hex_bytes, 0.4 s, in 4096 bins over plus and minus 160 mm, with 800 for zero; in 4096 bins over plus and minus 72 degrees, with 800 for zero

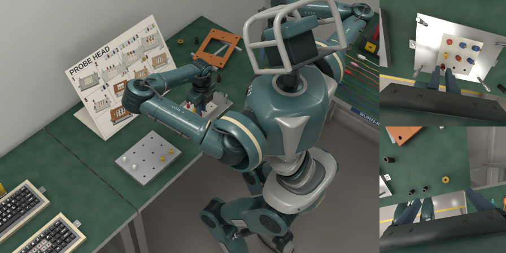R 315 1217 1356, -1 100 0, 68 1 73, 110. L 32 1288 1106, 0 100 -1, 68 0 74, 14. Base. Camera 1357, -1 78 62, 100 1 0

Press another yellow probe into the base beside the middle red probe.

8008008008008008000007B855E6B8800800800CC4800800800
